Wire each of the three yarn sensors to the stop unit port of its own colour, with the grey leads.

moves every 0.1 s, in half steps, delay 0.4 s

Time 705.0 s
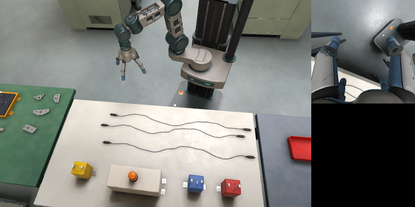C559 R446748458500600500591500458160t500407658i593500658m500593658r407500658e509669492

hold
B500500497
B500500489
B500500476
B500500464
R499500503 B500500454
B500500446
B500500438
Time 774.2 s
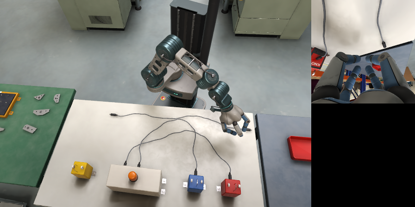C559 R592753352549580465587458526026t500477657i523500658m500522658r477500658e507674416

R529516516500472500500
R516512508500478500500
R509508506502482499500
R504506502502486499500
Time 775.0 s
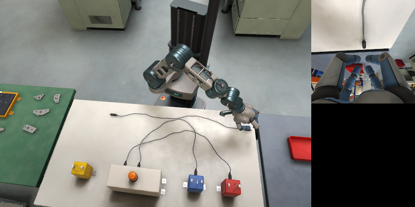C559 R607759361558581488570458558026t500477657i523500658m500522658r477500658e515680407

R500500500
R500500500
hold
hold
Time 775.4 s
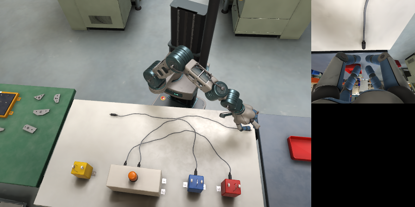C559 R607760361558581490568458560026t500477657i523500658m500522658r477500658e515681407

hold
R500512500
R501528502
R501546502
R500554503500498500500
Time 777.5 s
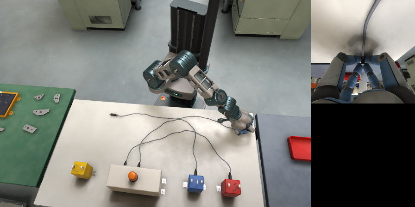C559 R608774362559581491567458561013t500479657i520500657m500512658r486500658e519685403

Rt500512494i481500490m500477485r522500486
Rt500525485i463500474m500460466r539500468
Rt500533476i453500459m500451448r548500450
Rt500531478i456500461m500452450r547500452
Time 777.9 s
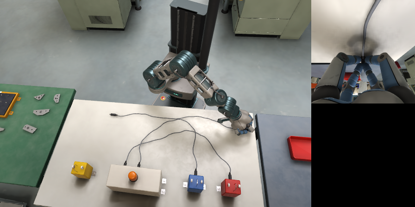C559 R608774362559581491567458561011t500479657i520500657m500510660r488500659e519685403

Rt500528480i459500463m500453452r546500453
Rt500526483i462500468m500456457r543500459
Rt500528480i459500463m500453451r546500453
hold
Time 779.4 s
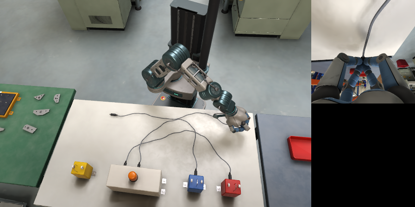C559 R595762358555581481577459548003t500484654i514500655m500507658r491500657e507677412

R400478472501530502500
R399482470500530500500t500527482i461500466m500455455r545500457
R399484470500530500500t500522486i466500473m500460464r539500465
R400486472501528502500t500520488i470500478m500463469r536500470
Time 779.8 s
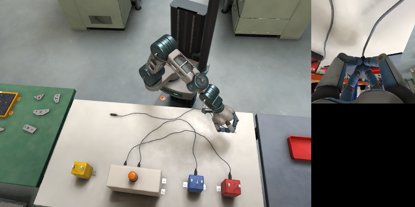C559 R575755353549581468587458527003t500485654i514500654m500506657r491500657e494673421

R400488469501528502500
R399492467501528502500
R399490467500528500500
R400492469500528500500
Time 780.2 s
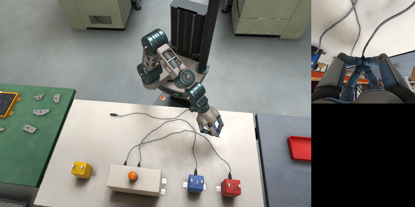C559 R553751346541581458591458508003t500484654i514500655m500507657r491500657e485671428

R400494469501528502500
R399494467501530502500
R400494465501532502500
R401496463500532500500
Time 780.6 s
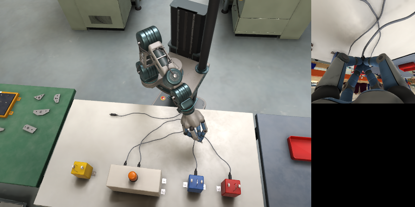C559 R532749340532581451590458489003t500484654i514500655m500507657r491500657e480670432

R403500462500532500500
R404502461500536500500
R409502460501538502500
R424502464501534502500t500521487i467500475m500461466r539500467
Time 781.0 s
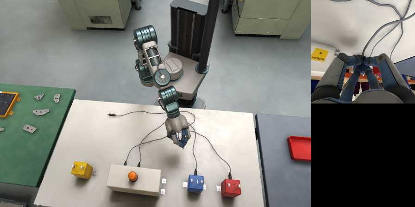C559 R511748332520582446586459469003t500484654i514500655m500507657r491500657e477670432

R440504469500530503500t500524484i463500470m500458460r542500461e497510475
R457504475498526501500i464500471m500458461r542500462
R470504482498520501500t500521487i467500475m500461466r538500467
R481504481500514500500i468500476m500462467r538500468
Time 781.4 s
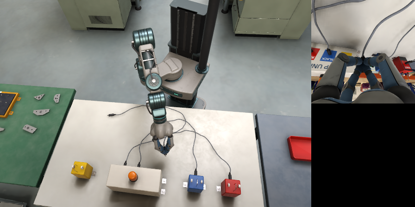C559 R490748324505583444575460448003t500484654i514500655m500507657r491500657e476671427

R485504483500510500500t500520488i469500478m500463469r537500470
R488504487500508500500
R495502489
R498502494498502501500
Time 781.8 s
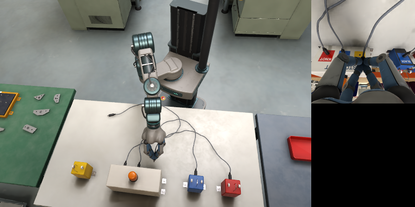C559 R482749319496582444566460436003t500484654i514500655m500507657r491500657e476673423

R498502497
R499500498
hold
hold
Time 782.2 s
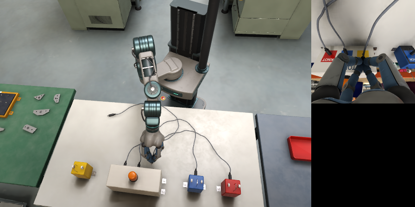C559 R480750316493583444563460433003t500484654i514500655m500507657r491500657e476674421

hold
R500510500
R500522500500498500500
R500534500500496500500
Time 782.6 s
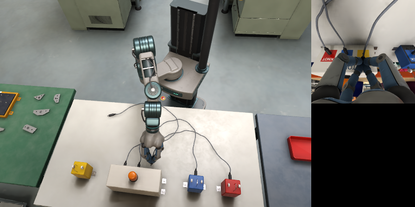C559 R479750316493582443563460433003t500484654i514500655m500507657r491500657e476674421

R500540500498494501500
R501544494497494500500
R502542489497494500500
R498530487
R498514487
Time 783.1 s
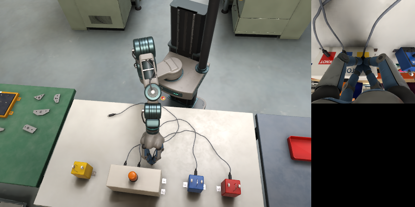C559 R479755316493582443564460434003t500484654i514500655m500507657r491500657e476675419

R499502488
R499500488
R498500491
R500500493
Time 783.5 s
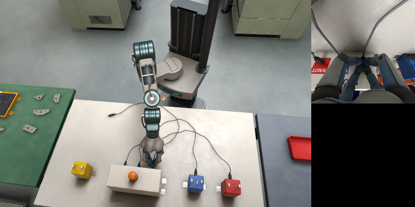C559 R479763314495581442566459437003t500484654i514500655m500507657r491500657e476677415

R499498496
R498498494t500523485i465500472m500459463r540500464
R500498493t500526482i462500467m500456457r544500458
R498500491496500501500t500529479i458500462m500453451r547500452
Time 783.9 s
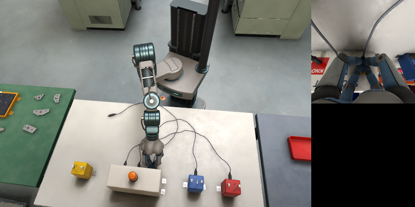C559 R479763312495581442566459437003t500484654i514500655m500507657r491500657e476678413

R498500491493500500500
R498498491493500500500
R498496491491500502500
R499496488491500502500
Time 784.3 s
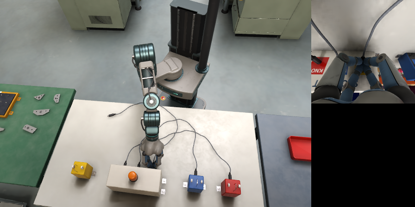C559 R479763311495582442566459437003t500484654i514500655m500506657r491500657e476678413

R498496484
R497496480
R496496478
R496496478
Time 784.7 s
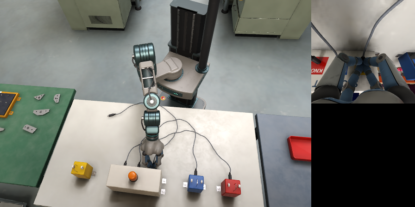C559 R479763311495579439566457439003t500484654i514500655m500506657r491500657e476678414

R497496482
hold
hold
R498496487
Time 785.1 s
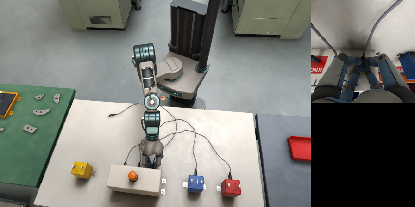C559 R479763310495579439566457439003t500484654i514500655m500506657r491500657e476678413

R498496491
R499498496
R500498497
R500498500
R501498502
